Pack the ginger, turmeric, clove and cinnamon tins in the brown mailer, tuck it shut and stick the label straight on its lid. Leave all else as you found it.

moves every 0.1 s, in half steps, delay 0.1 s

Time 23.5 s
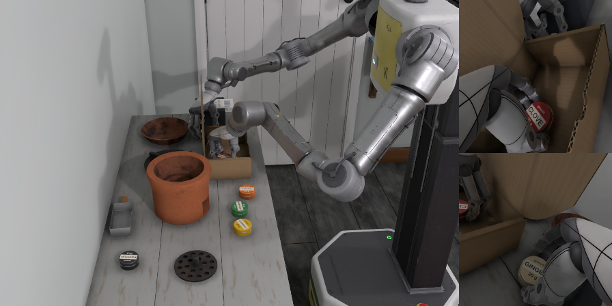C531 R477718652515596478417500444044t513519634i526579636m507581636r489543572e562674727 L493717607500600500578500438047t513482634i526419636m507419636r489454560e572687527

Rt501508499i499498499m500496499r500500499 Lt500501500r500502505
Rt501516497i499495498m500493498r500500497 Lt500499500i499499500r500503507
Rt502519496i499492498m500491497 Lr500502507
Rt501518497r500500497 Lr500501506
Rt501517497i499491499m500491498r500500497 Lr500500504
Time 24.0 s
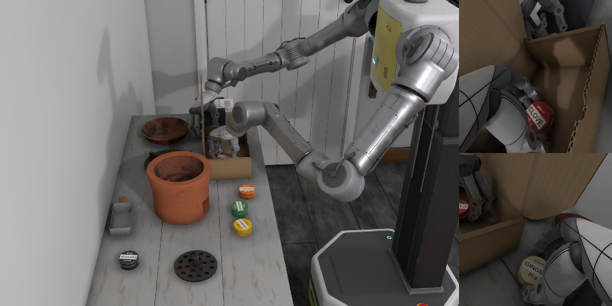C531 R477718652515596478417500444042t514521634i526578635m507580635r489544569e562674727 L493717607500600500578500438053t513484634i526415636m507415636r489457567e572687527

Rt501517497r500500497 L503498498
Rt501517497r500500497 L503482498
Rt501517497i499491498r500501497 L501462497r500500501
Rt501517497r500501497 L501436497
R502498499t501517497r500501497 L501416495
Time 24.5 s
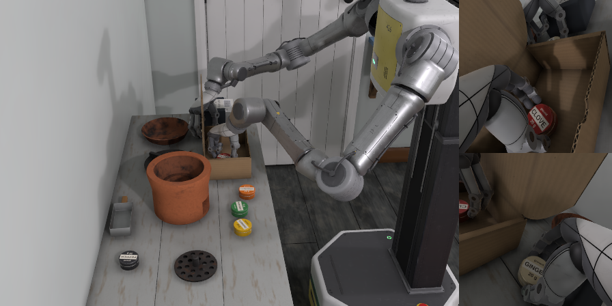C531 R477718652515596478417500444041t514521634i526577636m507580635r489544564e562674727 L493712607500600500578501438053t513484634i525415636m507415636r489457571e570685526

R501482502t501518496r500501497 L509420476500498500500
R500464504t501518496 L519436452500496500500
R499440505t501518497r500501498 L529462426499494498500
R496420509500502500500t501518497r500501499 L534482407499492498500
R491410524502506499500t501518497 L534496399500490500500
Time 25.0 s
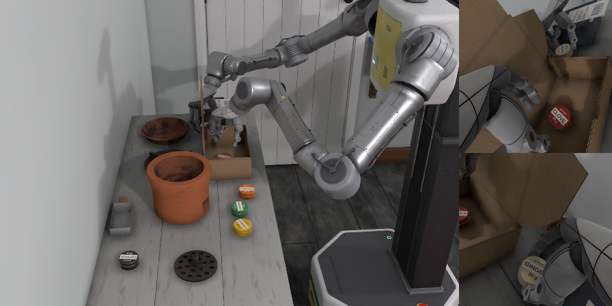C531 R477709654515596478417500444041t514521634i526577635m507580635r489546560e560669730 L497695596499600500581500441053t513484634i525415636m507415636r489457571e572680515

R488410539502508499500t501518496 L533502398500490500500
R494408545500506500500t501518496 L530504400500490500500
R505408541498506501500t501518496 L529504398500490500500
R522408526498506501500t501518497 L528508396500490500500
R536410507497504502500t501518497 L523508396500490500500
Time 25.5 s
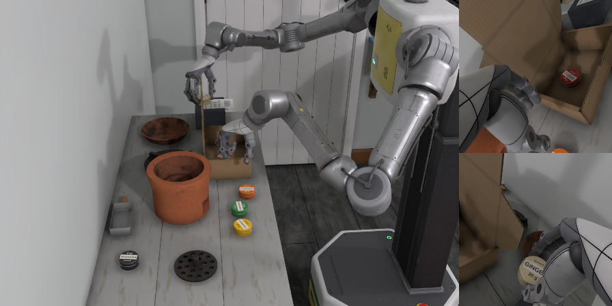C531 R475684664513596477413500450041t514521634i526577635m507580635r489546560e559657739 L505695569498600500586501449053t513484634i525415636m507415636r489457571e590678497

R551426477497502502500t501518497 L521508396499490498500e547488461
R562446451498502504500t501518496 L515510394499490498500
R562474427499502503500t501518496 L508512394499490498500
R558498413498502501500t501518496 L503510397500490500500
R550516406t501518496 L496510398500490500500
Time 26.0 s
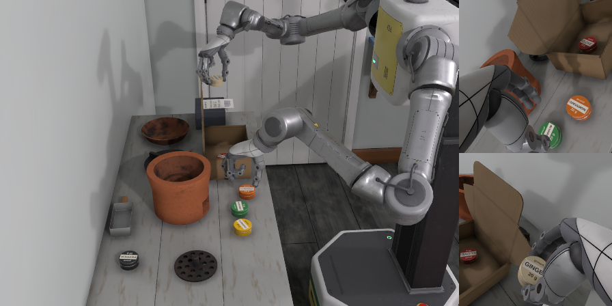C531 R488669656509596474412496452041t514521634i526577635m507580635r489546560e559656740 L509697544499600500590501456053t513484634i525415636m507415636r489457571e603674487

R541528407499502498500t501518497 L494510406499490498500
R531536406t501518497 L494508425499492498500
R521540405t501518497 L497506446500494500500
R514544404502500499500t501518496 L499504470
R512546405t501518496 L500502488
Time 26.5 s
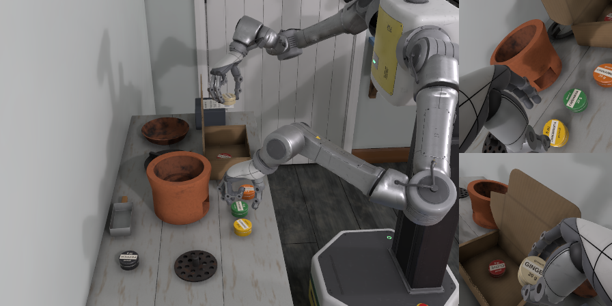C531 R497677629510596474411496454041t514521634i526577635m507580635r489546560e552667721 L507698522500600501593501463053t513484634i525415636m507415636r489457571e611668480

R510548406502502496500t501518496
R507548408t501518496
R506548411502500499500t501518497
R507546417502500499500t501518497
R507538431t501518497
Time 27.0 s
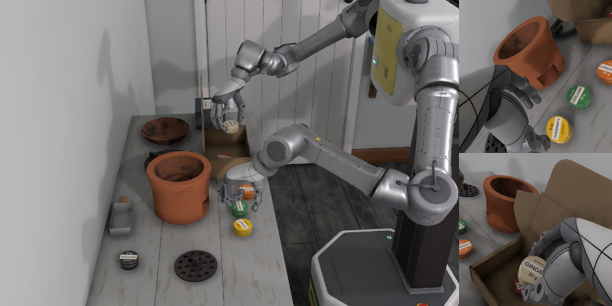C531 R499689607512596476411500454041t514521634i526577635m507580635r489546560e549674704 L507698521500600500593500463053t513484634i525415636m507415636r489457571e611668480

R504526451t501518496
R502514476t501518496
R502504492500500500500t501518496
Rt501518496
R502500499t501518497
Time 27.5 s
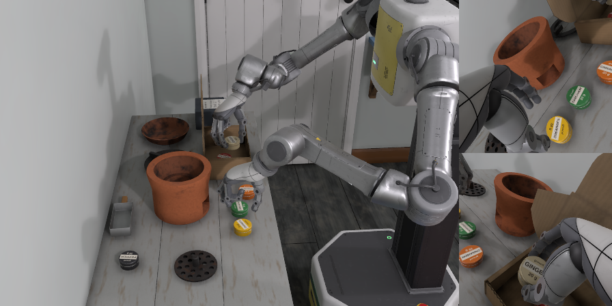C531 R500695596513596476411501454041t514521634i526577635m507580635r489546560e549676695 L507698522500600500593500463053t513484634i525415636m507415636r489457571e611668480

Rt501518497
Rt501518497
Rt501518496
R502502499t501518496
Rt501518496
Rt501518496
R502500499t501518497
Rt501518497
R502510499t501518497 L502510499t500503500i500497500m500497500
R502528499t501518496 L502522499t499505500i500494500m500494500
R502550499t501518496 L504540500
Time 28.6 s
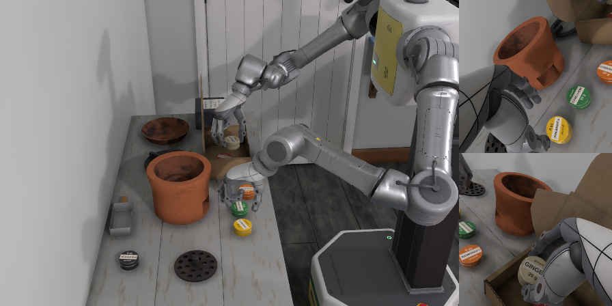C531 R500695597513596476411501454041t514521634i526577635m507580635r489546560e549677695 L507699522500600500593501463054t513484634i525415636m507414636r489457571e611669480

R502570499t501518496 L504558500
R502574496t501518496 L503566498500500500500
R502564496t501518497e524522514 L502562499
R503550498t501518497e518516515 L502552499
R503542501t501517497e517514513 L503540498
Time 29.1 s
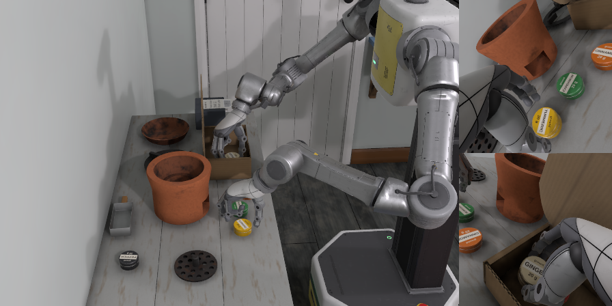C531 R500711596513596476411501454041t514521634i526577635m507580635r489546560e555683695 L507713522500600500593500463063t512488634i525409636m507409636r489457571e614674484

R502528499t501518496e513510511 L503526498
Rt501518496e508504509 L501512497
Rt501518496
Rt501518497
Rt501518497 L502502499
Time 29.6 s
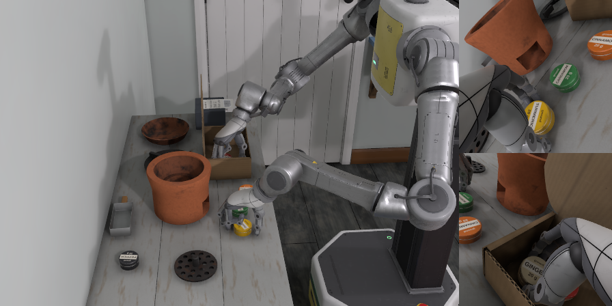C531 R500717597513596476411500454041t514520634i526577635m507580635r489546560e557685695 L507718522500600500593500463063t512488634i525409636m507409636r489457571e614677485

Rt500509499i499496499m500496499 Lt501495500i500502500m500504500
Rt500500499i500500501m500499500 Lt501494500i500504500m500505500
Rt500499500i500501500m500501500 Lt501494500m500505500
Lt501496500i500504500m500505500
Rt500501500i500501499m500502500 Lt501497500i500505500m500506500
Rt500499500i500502500 Lt501497500i500505500m500506500
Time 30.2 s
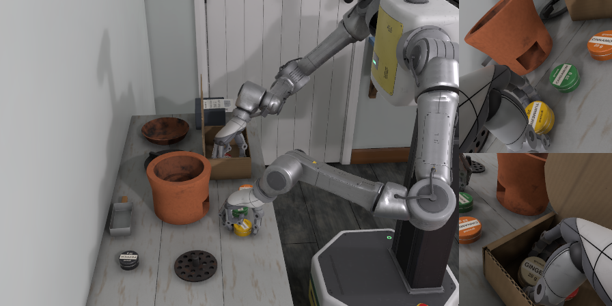C531 R500717597513596476411501454045t513518634i526579636m507581635r489546560e557685695 L507718522500600500593500463051t513482634i525414636m507416636r489457571e614677485

Rt499496500i500505500m500505500 Lt501497500i500505500m500506500
Ri500504500m500505500 Lt501497500i500506499m500502499
Rt500498500m500505500 Lt500501500i500506499m500500499
Rt500501500m500504500 Li500503500
Rt500501500 Lt500493499i500502500m500504499r500500499
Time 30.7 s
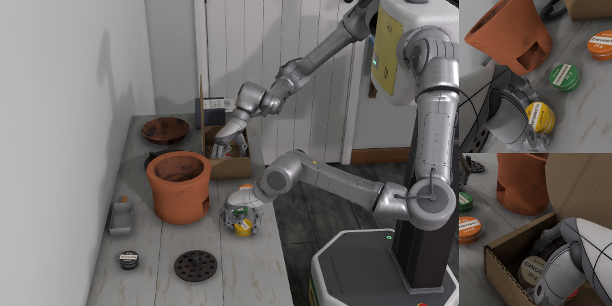C531 R500717597513596476411501454053t513515634i526583635m507586635r489546560e557685695 L507718522500600500593500463046t513482634i526421635m507420635r489457571e614677485

Lt501485498i499505499m500507499r500500497
Rm500500501 Lt502480496i499508498m500509498
Rm500499500 Lt501482497r500500497
Lt501482497i499509499m500509498r500500497
Rm500499500 Lt501483497r500500497
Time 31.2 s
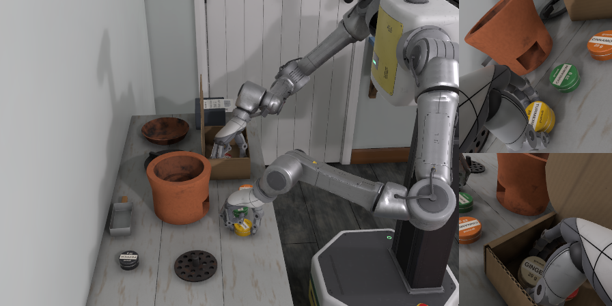C531 R500717597513596476411500454053t513516634i526583635m507587635r489546560e557685695 L507718522500600500593500463042t514479634i526421635m507421635r489457568e614677485

R503492498m500499500 Lt501483497r500500497
R503472498m500498500 Lt501483497i499509498r500499497
R501444497i500502500r500499504 Lt501483497r500499497
R501418497r500499506 Lt501483497r500499497
R503408510498502501500t500501500r500499507 L501492497t501482496
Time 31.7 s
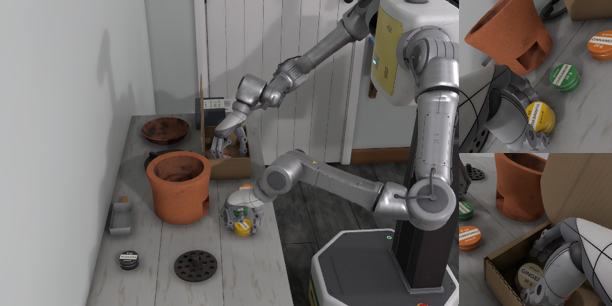C531 R500709597513596476411500455053t513516634i526584635m507585635r489546562e555683696 L507718522500600500593500463042t514480634i526421635m507422635r489456563e614677485

R508412534493506500500r500499506e489472548 L502474496t501482497r500499498
R510424561489510497500r500499505 L502454508500502500500t501482497
R510436582485514497500 L502438527500504500500t501482496r500498499
R507444593483516498500r500499502 L500442548500510500500t501482496
R504446595483516498500 L501458573500516500500t501482496
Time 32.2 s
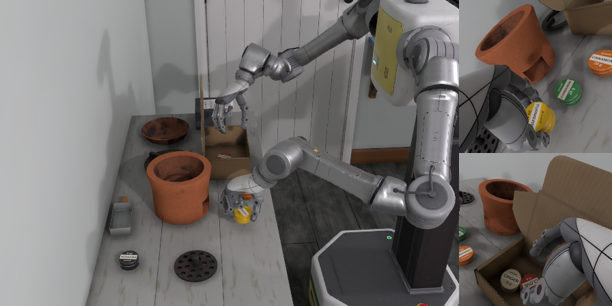C531 R501687611510593466407497463052t513516634i526585635m507585635r489544570e553678706 L507708526499600500592500461042t514479634i526421635m507422635r489454560e612674484

R496448593482514497500 L500472592502518499500t501482497
R491448593482514497500 L499474598502520499500t501482497e435516535
R481450592481516495500 L496476597500520500500t501482497
R471452590481516495500 L497476599501520502500t501482496
R458458587481516495500 L497478599503520501500t501482496
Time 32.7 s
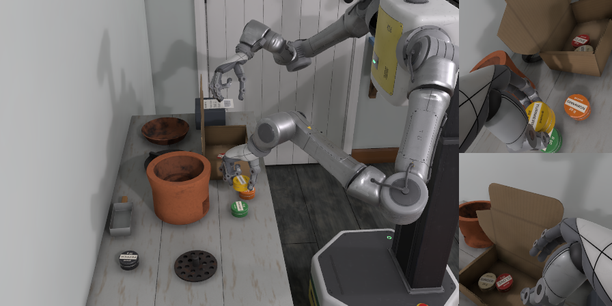C531 R497671638507585447402494479052t513516634i526585635m507585635r489543571e565675730 L506699554499600500583500444042t514479634i526421635m507422635r489453560e597675490

R444466583480516493500 L496480597502520499500t501482496
R433482576479514491500 L496482597502520499500t501482496
R423498567482514492500 L494484598503520501500t501482497
R429506553484512493500 L494488598501520502500t501482497
R447508536487510494500 L495492600500520500500t501482497m499509497
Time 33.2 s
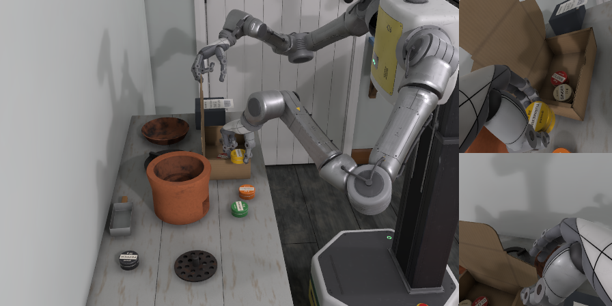C531 R480667656505574433400499491052t513516634i526585635m507585635r489543571e568671736 L504694578500600500573500431042t514479634i526421635m507422635r489453560e583676499

R467508519494506497500 L495496600500520500500t501482496
R488504507497504499500 L495500600502520499500t501482496
L494504598503520501500t501482497
L495506595501520502500t501482497
L496506581501516502500t501482497e455502577
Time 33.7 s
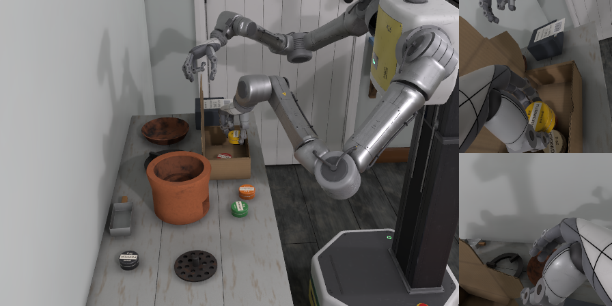C531 R474667660504571429400501495052t513516634i526585635m507585635r489543571e567671736 L502694606500600500558500419042t514480634i526421635m506422635r489453560e568677516

L498504561501512502500t501482497e466502566
L499504535t501482497
L503502512t501482497
L503500501502500499500t501482497
L502500496t501482497
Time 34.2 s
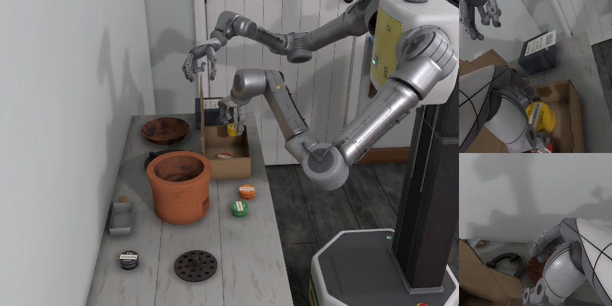C531 R474667660504571429400501495052t513516634i526585635m507585635r489543571e567671736 L502695617500600500552500415042t514480634i526421635m506422635r489453560e562677527

Lt501482497
L501512497501502502500t501482497
L501528495t501482496
L501550495500502500500t501482496
L502570496t501482496
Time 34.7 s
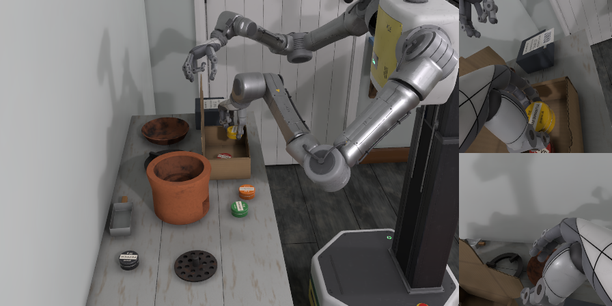C531 R474668660504571429400501495052t513516634i526585635m507585635r489543571e567671736 L502699617500600500551500414042t514480634i526421635m506422635r489453560e563678526

L503574498t501482497
L502562496t501482497
L501550497t501482497
L502540499t501482497
L503528498t501482497
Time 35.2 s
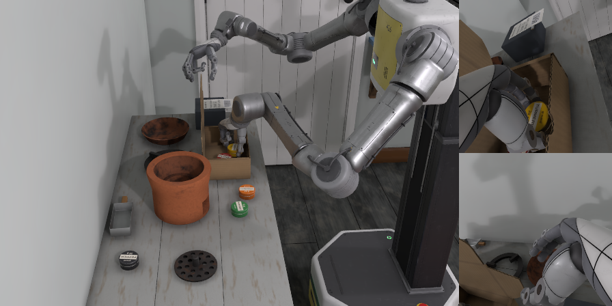C531 R474668660504571429400501495052t513516634i526585635m507585635r489543571e567671736 L501715617500600500551500414042t514480634i526421635m506422635r489453560e568684527

Lt501482497
Lt501482496
L502500499t501482496
Lt501482496
Lt500491499i499504499m500504499
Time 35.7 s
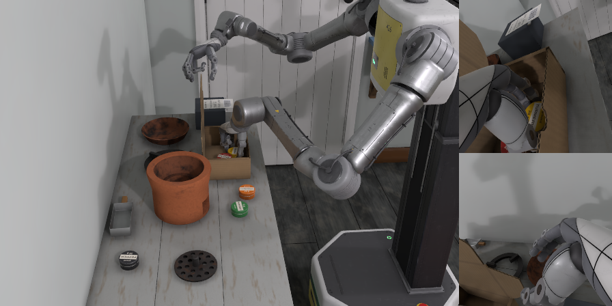C531 R474668660504571429400501495052t513516634i526585635m507585635r489543571e567671736 L502718617500600500551500414042t514480634i526421635m506422635r489453560e570685527

Lt500500501i500501500m500501500
Lt500501500i500499500m500499500
hold
Lt500500499i500499500m500499500
Lt500501500i500499500m500499500
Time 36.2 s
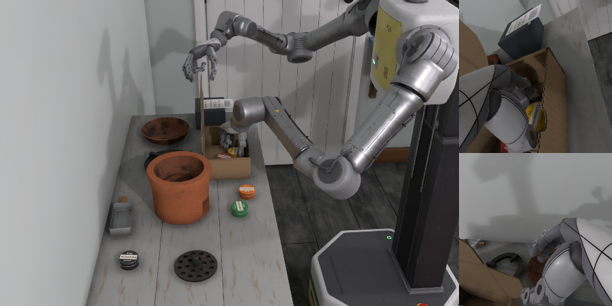C531 R474668660504571429400501495052t513516634i526585635m507585635r489543571e567671736 L502718617500600500551500414046t513482634i526420635m506420635r489453560e570685527

Lt499504500i500495500m500495500
Lr500502505
Lt500501500r500503507
Lr500503507
Lr500501506
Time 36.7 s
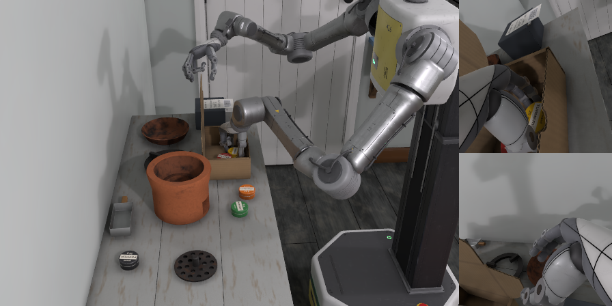C531 R474668660504571429400501495052t513516634i526585635m507585635r489543571e567671736 L502718617500600500551500414054t513485634i526415635m506416635r489456566e570685527

Lt500499500r500500504
L502490499
L502472499
L501448497r500500501
L502422496
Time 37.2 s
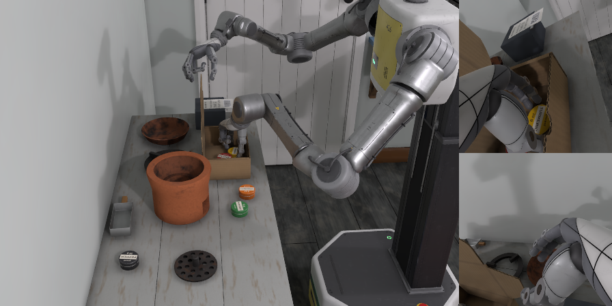C531 R474668660504571429400501495052t513516634i526585635m507585635r489543571e567671736 L502713617500600500551500414053t513484634i526415635m506415635r489456571e569684527

L504416484500496500500
L508428463500488500500
L511452436502480499500
L515476410502472499500
L519490397500466500500
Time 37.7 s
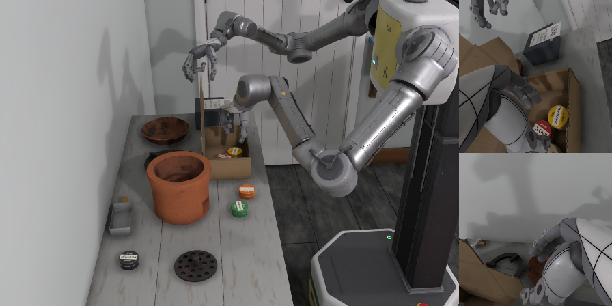C531 R474668660504571429400501495052t513516634i526585635m507585635r489543571e567671736 L503696607499600501560501420053t513484634i526415635m506415635r489457571e567679521

L520496394500464500500
L518500395500464500500
L518504395499464498500e549512465
L517510398499466498500
L517516402499466498500
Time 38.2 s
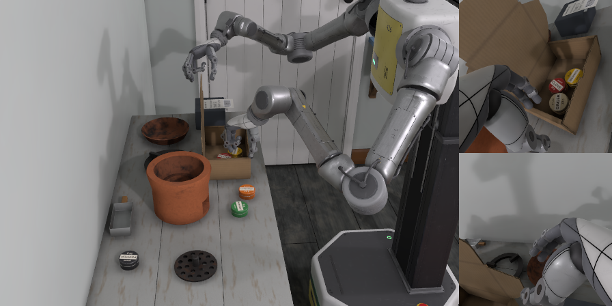C531 R474668660504571429400501495052t513516634i526585635m507585635r489543571e567671736 L508695577499600501584501446053t513484634i526415635m506415635r489457571e586682503

L515520415499470498500
L513520435497478499500
L506514459497488499500
L503506482
L501502495500498500500
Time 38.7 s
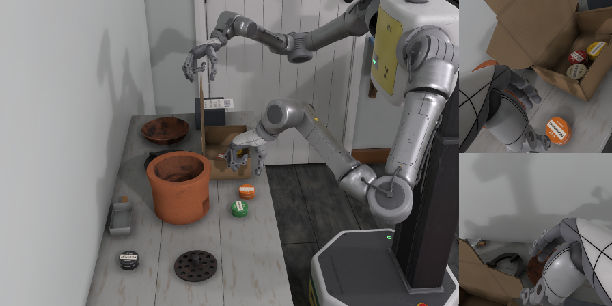C531 R474667660504571429400501495052t513516634i526585635m507585635r489543571e567671736 L510698563500600500592500462053t513484634i526415635m506415635r489457571e596682497

hold
L502502499
L502510499t500503500i500497500m501496500
L503524498t499505500i500495500m501494500
L503540498i500495500
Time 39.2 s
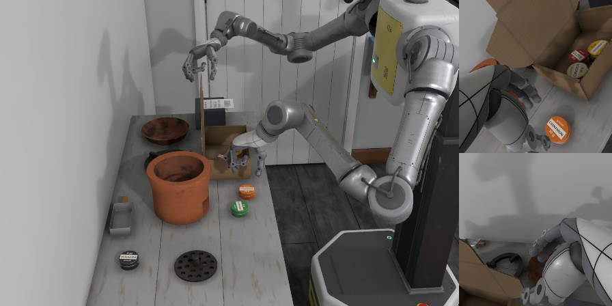C531 R474668660504571429400501495052t513516634i526585635m507585635r489543571e567671736 L511700563500600500593500462058t513486634i526412636m507412635r489457571e597683498

L504558500m500497500
L504564500
L503562498
L501552497
L502540499
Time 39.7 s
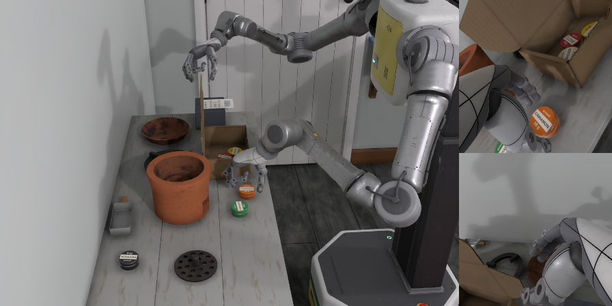C531 R474667660504571429400501495052t513516634i526585635m507585635r489543571e567671736 L511715563500600500593500462063t512489634i526410635m507409635r489457571e603688500

L502526499
L502512496
hold
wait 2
Lt501496500i500503500m500503500
Lt501495500i500505500m500505500
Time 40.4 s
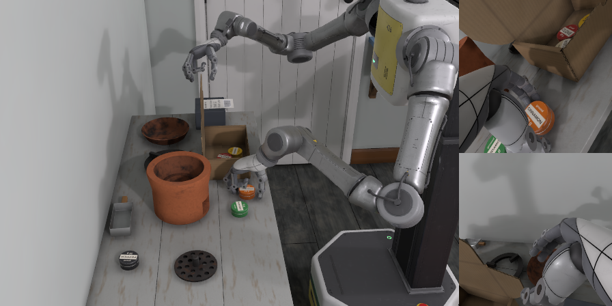C531 R474668660504571429400501495052t513516634i526585635m507585635r489543571e567671736 L511718563500600500593500462063t512489634i526410635m507409635r489457571e604689501

Lt501495500
L502502499t501496500i500505500m500505500
Lt501496500i500505500m500505500
Lt501496500i500505500m500505500
Lt501496500i500505500m500505500
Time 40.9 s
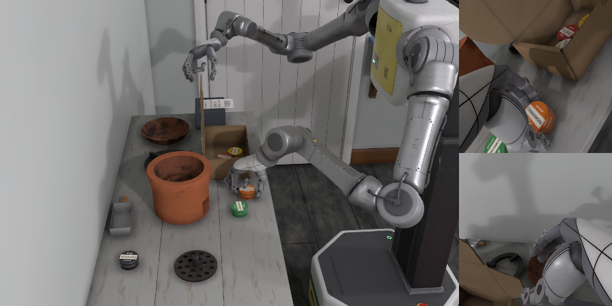C531 R474668660504571429400501495052t513516634i526585635m507585635r489543571e567671736 L511718563500600500593500462048t513482634i526417636m507417635r489457571e604689501

Lt501496500i500505500m500505500
Lt500501500i500502500m499500500
Lt500494499i499503499m500502499r500500499
Lt501486498i499505499m500504499r500500497
Lt502481496i499507498m500508498
Lt501483497i499508499r500500497
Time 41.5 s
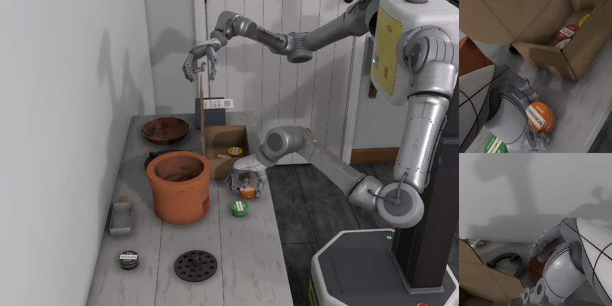C531 R474668660504571429400501495052t513516634i526585635m507585635r489543571e567671736 L511718563500600500593500462044t514480634i526421635m507420635r489456570e604689501

Lt501483497i499510499m500509498r500500497
Lt501483497r500500497
Lt501483497i499510498r500500497
Lt501483497r500499497
Lt501483497r500499497
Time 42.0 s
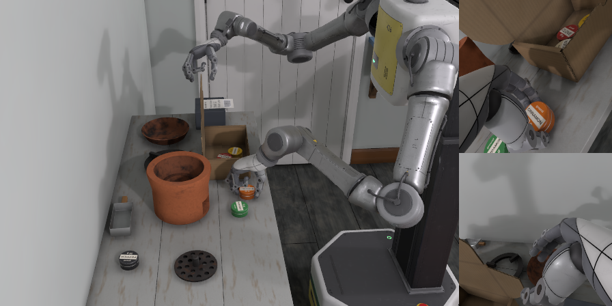C531 R474668660504571429400501495052t513516634i526585635m507585635r489543571e567671736 L511718563500600500593500462042t514479634i526421636m507421635r489456566e604689501

L501492497t501482496r500499497
L501474497t501482496r500499497
L499452503t501482496
L499432510500496500500t501482496r500499499
L493424527500488500500t501482497r500499499
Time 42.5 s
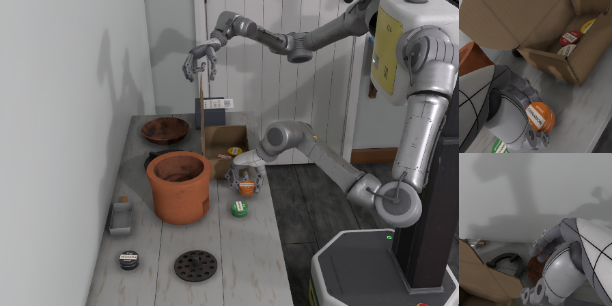C531 R474668660504571429400501495052t513516634i526585635m507585635r489543571e567671736 L511713563500600500593500462042t514479634i526421635m507421635r489455561e602688500

L485426550502482499500t501482497
L480438569502478499500t501482497
L477450580500474500500t501482496
L477464587500474500500t501482496
L478480594500476500500t501482496
